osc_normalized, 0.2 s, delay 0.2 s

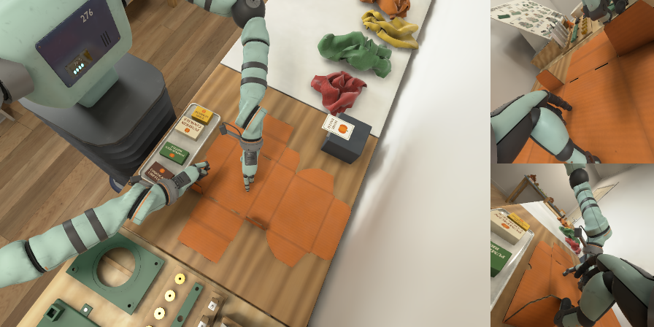R 410 -84 72, 14 34 -93, 34 87 37, 24, tips 13 16 89, 13 68 92, 5 37 62. L 515 11 12, 1 -1 -100, -57 82 -1, 56, tips 13 8 103, 14 -84 105, 6 -37 62. Base. Camera 608 -256 780, -14 36 -92, 87 48 6

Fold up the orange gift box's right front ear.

[0.001, 0.095, -0.103, -0.111, 0.038, 0.002, 0.25, 0.002, -0.008, 0.004, 0.000, 0.000, 0.000, 0.000, 0.000, 0.000, 0.000, 0.000, 0.000, 0.000, 0.000, 0.000, -0.03, -0.009, 0.000, -0.002, 0.000, 0.000, 0.000, 0.000, 0.000, 0.000, 0.000, 0.000, 0.000]
